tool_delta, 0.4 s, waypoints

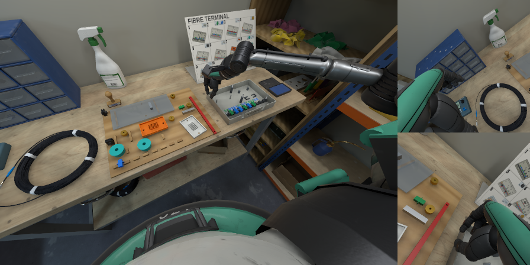R 54 376 471, -3 100 -1, -49 -1 87, 6, tips 16 32 124, 16 61 125, 7 44 74, -9 40 65, -21 39 59. L -463 64 133, 0 100 0, 45 0 -89, 96, tips 15 12 123, 21 -106 124, 4 -106 125, -13 -107 122, -28 -104 102. Base. Head -18 52. Camera 1365, 1 82 57, 100 -2 0

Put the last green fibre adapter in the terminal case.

R591545514501498498504t499497501i499503501m500500501r500500500l500500500 L500500500500500500500 B500500500
